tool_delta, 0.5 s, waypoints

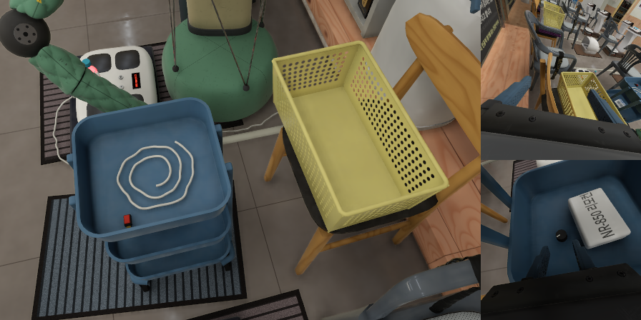R -153 1231 531, 18 72 -67, -97 0 -26, 45. L 593 579 696, -10 43 -90, -99 -9 7, 110. Camera 1471, 2 88 47, 100 -2 0

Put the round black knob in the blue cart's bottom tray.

R499501406500500500521 L500500500500500500500
